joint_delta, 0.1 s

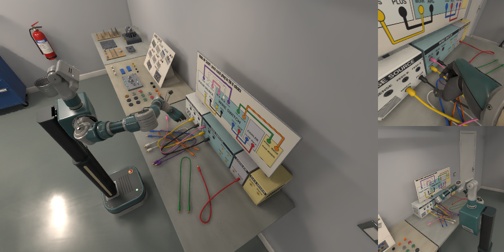R joints 110 27 -123 100 -123 81 -19, 646 -121 1041, 50 15 -85, 31 -95 1, 21, tips 15 22 124, 15 73 125, 6 44 73, -10 40 65, -21 39 59. Torso joints 741. Base. Camera 259 -932 1979, 31 57 -76, 88 -48 1

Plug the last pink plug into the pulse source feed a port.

R507486509560461463478499t500500500i500499500m500500501r500500501l500500501 B500500500
